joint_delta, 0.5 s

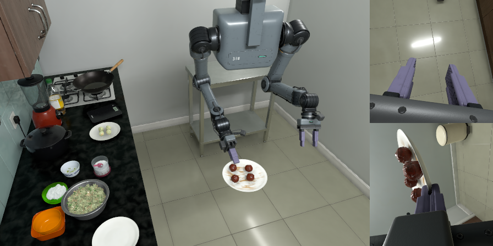R joints -32 -5 -9 113 1 -17 80, 427 -139 170, 90 13 -41, -41 -6 -91, 4. L joints -20 -9 3 129 -6 -77 170, 419 218 225, 54 -8 -84, -14 -99 0, 49. Torso joints 656. Base. Camera 1340 -466 1088, -81 8 -58, 12 99 -3

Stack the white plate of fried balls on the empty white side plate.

R499501500499498510502496 L499499500500499501500500 B627434362
